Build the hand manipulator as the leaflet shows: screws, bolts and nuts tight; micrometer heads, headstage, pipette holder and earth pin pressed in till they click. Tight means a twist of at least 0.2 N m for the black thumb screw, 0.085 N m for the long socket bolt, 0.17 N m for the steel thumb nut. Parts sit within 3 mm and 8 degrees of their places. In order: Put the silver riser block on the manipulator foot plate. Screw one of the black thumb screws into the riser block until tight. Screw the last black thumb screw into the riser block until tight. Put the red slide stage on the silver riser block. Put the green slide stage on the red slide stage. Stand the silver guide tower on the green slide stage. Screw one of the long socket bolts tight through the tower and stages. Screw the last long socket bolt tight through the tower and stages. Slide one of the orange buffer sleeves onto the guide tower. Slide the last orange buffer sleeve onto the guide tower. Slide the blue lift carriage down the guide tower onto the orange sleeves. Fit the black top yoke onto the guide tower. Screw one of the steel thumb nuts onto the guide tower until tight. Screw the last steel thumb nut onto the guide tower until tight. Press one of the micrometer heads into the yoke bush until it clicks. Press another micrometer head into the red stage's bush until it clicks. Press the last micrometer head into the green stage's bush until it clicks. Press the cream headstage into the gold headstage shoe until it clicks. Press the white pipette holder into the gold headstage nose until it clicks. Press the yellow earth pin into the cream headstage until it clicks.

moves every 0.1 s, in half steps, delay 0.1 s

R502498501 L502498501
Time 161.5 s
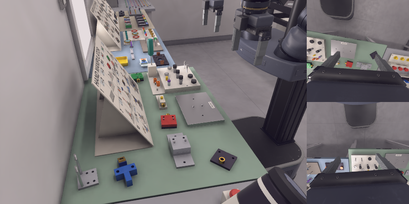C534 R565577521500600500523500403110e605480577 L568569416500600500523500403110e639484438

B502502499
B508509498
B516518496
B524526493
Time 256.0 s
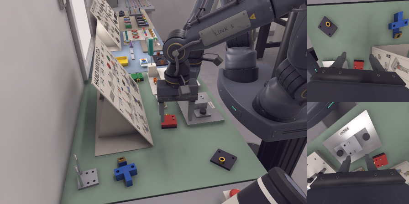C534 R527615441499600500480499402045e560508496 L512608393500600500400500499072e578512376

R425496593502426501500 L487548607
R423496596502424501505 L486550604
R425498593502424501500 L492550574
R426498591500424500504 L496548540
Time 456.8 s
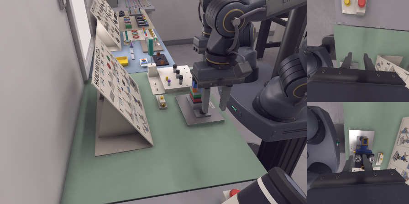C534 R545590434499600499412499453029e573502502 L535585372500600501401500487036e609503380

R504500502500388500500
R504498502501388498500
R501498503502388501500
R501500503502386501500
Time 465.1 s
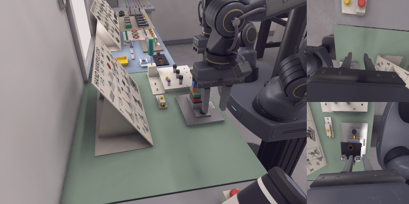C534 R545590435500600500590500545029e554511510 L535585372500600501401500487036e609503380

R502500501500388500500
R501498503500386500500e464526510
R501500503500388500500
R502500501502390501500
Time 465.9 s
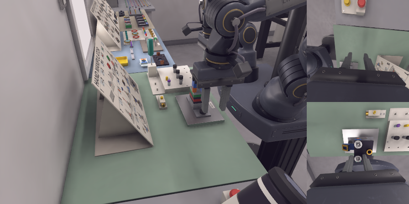C534 R545590434499600500478500598029e543519512 L535585372500600500401500487036e609503380

R502500501499500502471
hold
hold
hold
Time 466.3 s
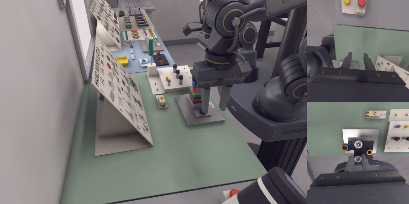C534 R545590434499600500478500598021e543519512 L535585372500600500401500487036e609503380

R504498502500508500500
R504498502500546500500
R504498502498588499500
R504498502498608499500e526478497
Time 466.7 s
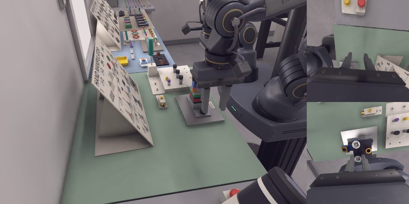C534 R545590434499600500521500598021e546516511 L535585372500600500401500487036e609503380

R502498501498614499500
R502498501498610499500
R502498501498610499500
R502498501498610499500
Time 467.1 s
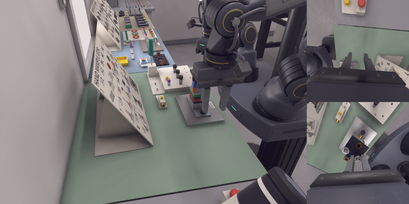C534 R545590434500600500586500551021e552512510 L535585372500600500401500487036e609503380

R502498501500612500500
R502498501500614500500
R502498501500612500500
R502498501497614501500
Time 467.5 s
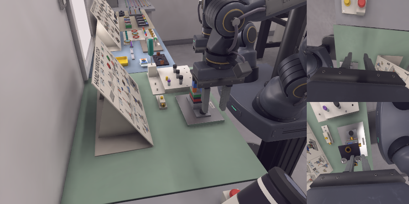C534 R545590434500600500596500471021e559508508 L535585372500600500401500487036e609503380

R502498501497612501500
R502498501500614500500
R502498501500612500500e519492493
R502498501500612500500
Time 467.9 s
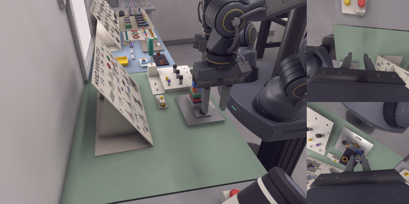C534 R545590434500600500551500414021e564506506 L535585372500600500401500487036e609503380

R502498501497610501500
R502498501497610501500
R501498503498610499500
R501498503498612499500
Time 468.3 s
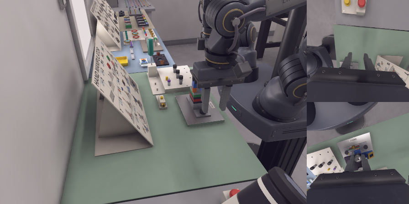C534 R545590434500600499462499407020e569504504 L535585372500600501401500487036e609503380

R501498503500612500500
R501498503500612500500
R501498503500614500500
R502498501499614502500
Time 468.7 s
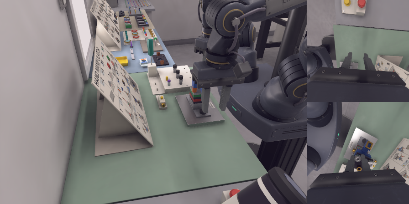C534 R545590434500600500411500455021e573502502 L535585372500600500401500487036e609503380

R502498501499606502500
R501498503497566501500
R501498503498526499500
hold
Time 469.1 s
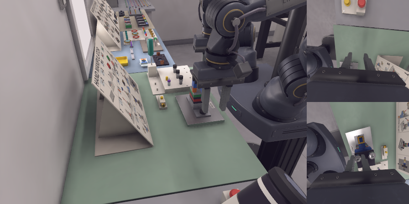C534 R545590434499600499400499504020e576502501 L535585372500600501401500487036e609503380

hold
R502498501500500500510
R502498501500500500509
hold
hold
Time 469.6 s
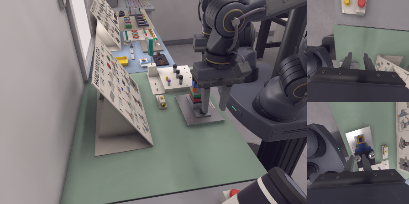C534 R545590434500600499400500505029e576502500 L535585372500600501401500487036e609503380

R503498504500492500500
R501498503501456503500
R501500503501418503500
R502500501500398500500
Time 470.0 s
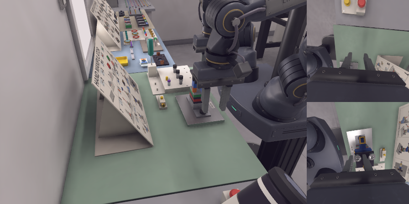C534 R545590434499600500407499464029e575502501 L535585372500600501401500487036e609503380

R504500502501396498500
R504498502500396500500e474508512
R501498503500394500500
R501498503500396500500
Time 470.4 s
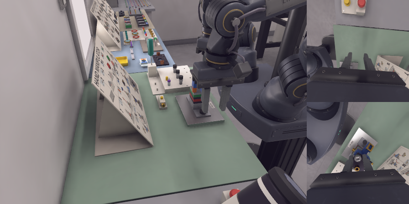C534 R545590434499600499450499413029e570503504 L535585372500600501401500487036e609503380

R502500501502396501500
R504500502502396501500
R502498501500398500500
R501498503500394500500
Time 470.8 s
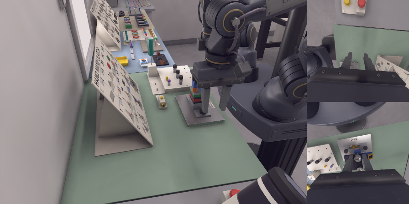C534 R545590434500600500524500403029e566505506 L535585372500600501401500487036e609503380

R501498503500394500500
R501500503500396500500
R502500501500398500500
R502500501502396501500e472514509
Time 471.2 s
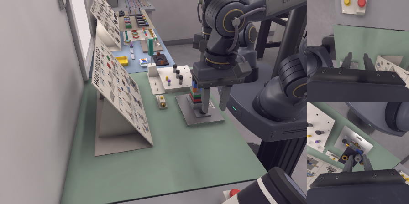C534 R545590434500600499585500448029e561507507 L535585372500600501401500487036e609503380

R504498502502396501500
R501498503500396500500
R502498501500402500500
R502500501499438502500
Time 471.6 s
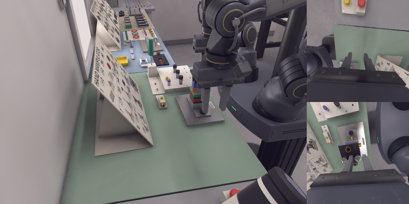C534 R545590434500600500596500527029e556510509 L535585372500600501401500487036e609503380

R502500501499480502500
R501498503500496500500
R501498503500500500471
hold
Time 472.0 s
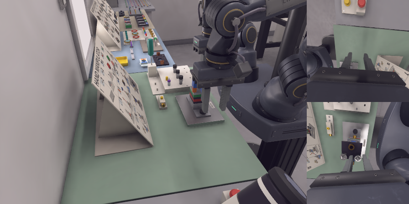C534 R545590434499600500595501530029e555510509 L535585372500600501401500487036e609503380

hold
hold
hold
hold
R502500501500508500500
